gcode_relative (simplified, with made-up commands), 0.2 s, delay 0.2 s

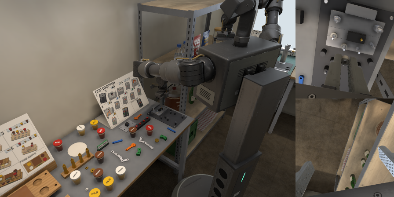R 399 -302 477, 0 0 -100, 63 78 0, 110. L 502 119 101, -1 0 -100, 36 -93 0, 13. Base. Camera -544 812 983, 73 -40 -55, -48 -87 -1

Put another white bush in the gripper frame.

T2 G91 G1 X1.1 Y-1.6 Z-10.1 A0.0 B0.0 C0.0 S6.7
